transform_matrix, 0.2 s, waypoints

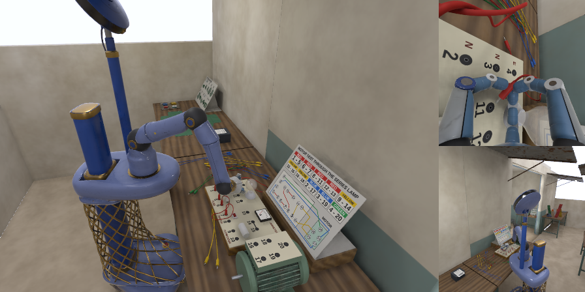R 544 37 85, 30 78 -55, 91 -6 42, 7, tips 0 -15 131, 8 6 129, -6 6 128. Base. Camera 472 -1036 909, -3 88 -48, 100 3 1
matrix: -0.292 0.907 0.304 0.544 0.625 -0.059 0.779 0.037 0.724 0.417 -0.549 0.085; gripper: 0.007; thumb: 0.000 -0.015 0.131; index: 0.008 0.006 0.129; middle: -0.006 0.006 0.128
base: 0.000 0.000 0.000

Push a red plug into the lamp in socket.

matrix: -0.286 0.910 0.299 0.543 0.635 -0.054 0.770 0.028 0.717 0.411 -0.563 0.079; gripper: 0.000; thumb: 0.000 -0.004 0.124; index: 0.002 -0.003 0.123; middle: -0.001 -0.002 0.122
